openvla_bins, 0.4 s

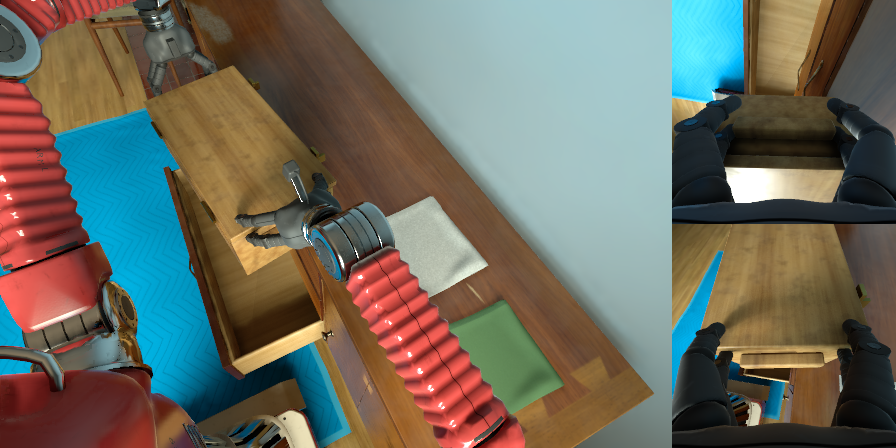R -85 -28 624, -44 -20 87, 82 -50 30, 126, tips 18 -74 146, 18 74 147, -18 75 146, -18 -74 146. L -330 -294 839, 9 63 77, 82 -49 31, 95, tips 18 56 146, 18 -56 147, -18 -64 145, -18 65 145. Camera 1489, 0 -53 -85

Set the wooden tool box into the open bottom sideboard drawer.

85 151 119 129 131 133 255 128 128 128 128 128 128 128 128 128 128 128 128 90 148 122 127 131 133 193 128 128 128 128 128 128 128 128 128 128 128 128
